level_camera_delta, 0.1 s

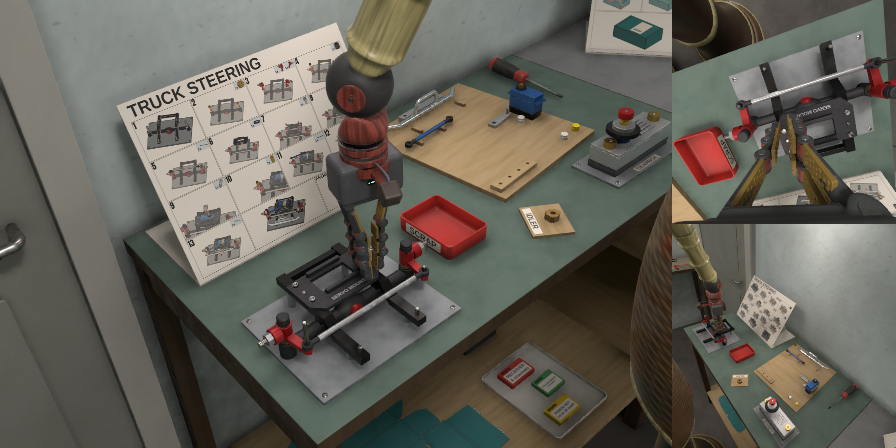R 2 663 777, 0 100 0, -91 0 -40, 12. Base. Camera 1621, -4 61 79, 100 7 0

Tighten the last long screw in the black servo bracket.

R502501502500451500501 B500500500
